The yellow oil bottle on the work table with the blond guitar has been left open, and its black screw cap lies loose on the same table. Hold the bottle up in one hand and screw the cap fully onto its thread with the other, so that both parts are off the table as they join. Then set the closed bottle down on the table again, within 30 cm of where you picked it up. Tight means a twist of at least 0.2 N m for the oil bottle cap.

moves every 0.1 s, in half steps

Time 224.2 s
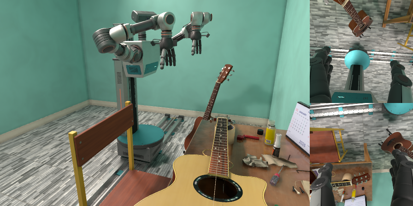C517 R519532546500600500537500593126t500425645i523574647m500574647r477574647e437499535 L575522638500600500463500407126t500576645i523426647m500426647r477426647e584477719

hold
Ri500503499r500503499
Ri500511495r500511495
Ri500517491r500517491
Ri500521487r500521487
Ri500516489r500516489
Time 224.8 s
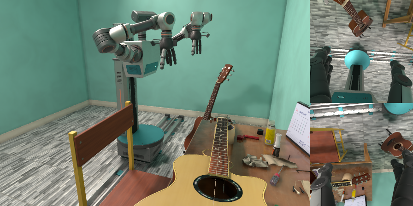C517 R518532546500600500537500593126t500425645i523593637m500574647r477593637e437499535 L575522638500600500463500407126t500576645i523426647m500426647r477426647e584477719

Ri500511492r500511492
Ri500507495r500507495
hold
Ri500502498r500502498
B500498503
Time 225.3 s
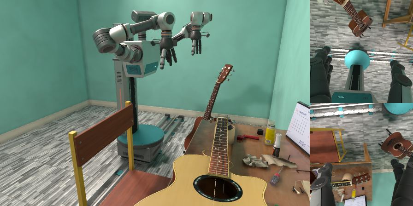C517 R519532546500600500537500593126t500424645i523601631m500574647r477601631e437499535 L575522638500600500463500407126t500576645i523426647m500426647r477426647e584477719

Ri500501499r500501499 B500492511
Ri500502498r500502498 B500483521
B500475532
Ri500504496r500504496 B499467542
Ri500504496r500504496 B497459550
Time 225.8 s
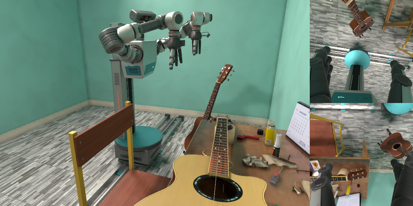C517 R530532541500600500526500596126t500424645i523599632m500574647r477599632e448499523 L575522639500600500474500403126t500576645i523426647m500426647r477426647e577477721

B495453558
B493448564
B490443569
B485440574
B481439576
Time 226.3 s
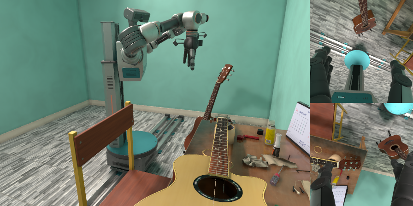C517 R552533535500600500500500600126t500424645i523599632m500574647r477599632e477499497 L570522641500600500500500400126t500576645i523426647m500426647r477426647e551477720

B478439577
B474441576
B471444574
B470449571
B470455567
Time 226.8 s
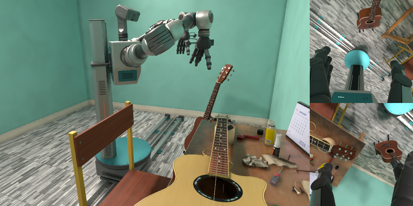C517 R567532536500600500471500596126t500424645i523599632m500574647r477599632e508499478 L554522643500600500529500404126t500576645i523426647m500426647r477426647e514477714

B471462560
B473468552
B476474544
B481481535
B486487525
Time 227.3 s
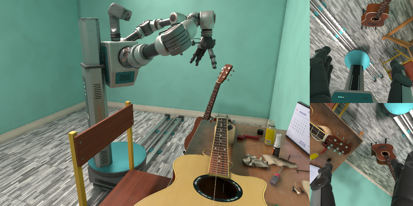C517 R571532542500600500455500589126t500424645i523599632m500574647r477599632e525499474 L539522644500600500545500411126t500576645i523426647m500426647r477426647e486477706

B492493514
hold
hold
hold
hold
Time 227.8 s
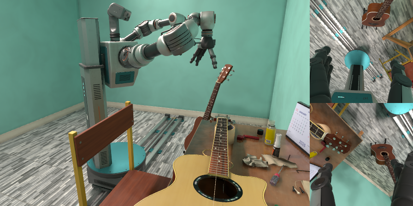C517 R572532543500600500454500589126t500424645i523599632m500574647r477599632e527499474 L538522645500600500546500411126t500576645i523426647m500426647r477426647e483477705

hold
hold
hold
R519508495t500501500i500503497m500499500r500503497 L495502514501492498500
R542516486t500507500m500494500e512514505 L491504529500484494500
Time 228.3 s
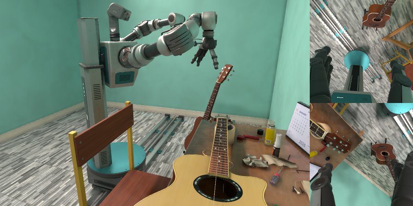C517 R575534542500600500454500589126t500425645i523599632m500573647r477599632e528499474 L538522647502600500550500414126t500576645i523426647m500426647r477426647e482477706

R561524481500502500500t500512500m500488500e519522507 L489504544499476490500
R575530477t500511500m500489500 L488506555501470487500
R580530474499502498500t500509499m500490499 L485506558501468487500
R580530474499502498500t500507499m500490499 L482506557499468488500
R579532472499502498500t500506500m500489500 L484506556496468486500
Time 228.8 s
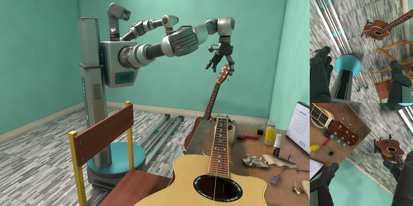C517 R595542535499600500455499590097t500440645i523599633m500555646r477599633e533501478 L534524662514599502572491432126t500576645i523426647m500426647r477426647e471476719

R578534468499502498500t500506500m500488500 L487508558496466486500
R574536461499502498500t500507500m500487500 L485508558496468486500
R569538456499502498500t500508500m500488500 L484506556496468486500
R560542448499502498500t500509500m500488500 L485506558496468486500
R554544441t500509500m500489500 L485506558494468487500e446504536
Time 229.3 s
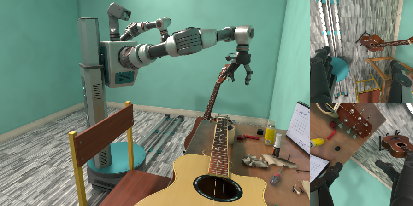C517 R614553522499600501457499590070t500449645i523599633m500537647r477599633e539502483 L530526678526596504588478458126t500576645i523426647m500426647r477426647e457478732

R547544437499502496500t500509500m500495500e511530501 L484506556492470488500
R538546434499504496500t500509500m500495500 L484506556492470488500
R533552433t500509500 L484508556492468486500
R532556435498502499500t500510500 L485508558492470486500
R530562444t500501499m500496499 L485508558490470486500
